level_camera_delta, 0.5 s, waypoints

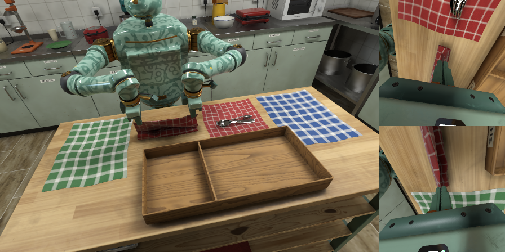R -237 493 647, -4 97 25, 17 25 -95, 2. L -15 502 695, -5 97 24, 17 24 -96, 2. Base. Camera 606, -4 63 77, 100 6 0

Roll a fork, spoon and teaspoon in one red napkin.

R500500499500500500498 L500501499501500501498 B500500500
